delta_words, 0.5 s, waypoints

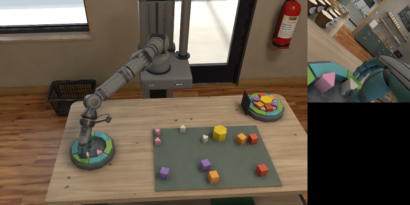R -292 920 739, -6 98 -19, -26 -20 -94, 31, tips 13 16 105, 20 60 106, 6 60 106. Base. Camera 974, -1 66 76, 100 1 0

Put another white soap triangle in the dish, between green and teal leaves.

R right 178 up 26 away 36 tipaway 6 ccw 16 tipright 1 open 6t500498500i500504500m500504500 B500500500
